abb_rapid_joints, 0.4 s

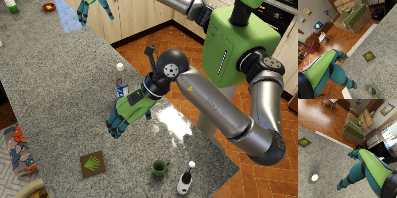R joints 110 37 -70 84 79 -95 42, 596 -174 1337, -1 4 -100, 100 8 -1, 96, tips 15 -12 123, 21 106 124, 4 106 125, -13 107 122, -28 104 102. L joints 97 52 -61 93 72 -97 37, 587 303 1274, 0 0 -100, -100 -4 0, 91, tips 15 6 124, 21 -99 125, 4 -100 125, -12 -101 122, -28 -100 104. Camera 644 638 1778, -20 -61 -77, -95 31 0
T_ROB_R: MoveAbsJ [110.2,36.7,-69.8,84.1,79.1,-95.4,42.0], vmax, fine, tool0;
T_ROB_R: g_MoveTo 96.0;
T_ROB_R: Set_thumb [14.9,-12.0,123.1];
T_ROB_R: Set_index [21.1,105.6,124.2];
T_ROB_R: Set_middle [3.9,106.3,125.3];
T_ROB_R: Set_ring [-12.5,106.7,121.6];
T_ROB_R: Set_little [-28.1,104.4,102.2];
T_ROB_L: MoveAbsJ [97.4,52.0,-60.8,93.1,71.5,-96.5,37.1], vmax, fine, tool0;
T_ROB_L: g_MoveTo 91.1;
T_ROB_L: Set_thumb [15.2,6.3,124.2];
T_ROB_L: Set_index [21.0,-99.1,125.5];
T_ROB_L: Set_middle [4.0,-100.4,125.3];
T_ROB_L: Set_ring [-12.5,-100.6,121.6];
T_ROB_L: Set_little [-28.0,-100.0,104.4];

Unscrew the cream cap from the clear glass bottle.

T_ROB_R: MoveAbsJ [98.0,47.0,-64.2,93.1,84.3,-84.3,45.9], vmax, fine, tool0;
T_ROB_L: MoveAbsJ [95.4,50.1,-58.6,94.0,77.1,-93.1,27.5], vmax, fine, tool0;
T_ROB_L: g_MoveTo 55.3;
T_ROB_L: Set_thumb [15.3,-13.3,124.4];
T_ROB_L: Set_index [21.0,-80.8,125.6];
T_ROB_L: Set_middle [4.0,-80.9,125.3];
T_ROB_L: Set_ring [-12.5,-80.9,121.6];
T_ROB_L: Set_little [-27.1,-86.7,109.1];
